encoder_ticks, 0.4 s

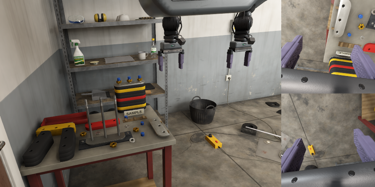R joints -43 102 9 126 -57 -12 128, 289 -419 323, 0 0 -100, 0 100 0, 94. L joints 111 -13 -129 109 -43 7 -152, 316 -53 344, 0 0 -100, 0 100 0, 94. Torso joints 691. Base. Camera -571 305 573, 91 -20 -36, -24 -97 -5
1563,3205,2150,3480,1403,1913,3501,94,3309,1903,585,3294,1554,2122,315,94,691,0,0,2048

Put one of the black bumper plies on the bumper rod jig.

1588,3191,2146,3486,1380,1915,3501,94,3317,1908,593,3299,1550,2127,317,94,649,0,0,2048
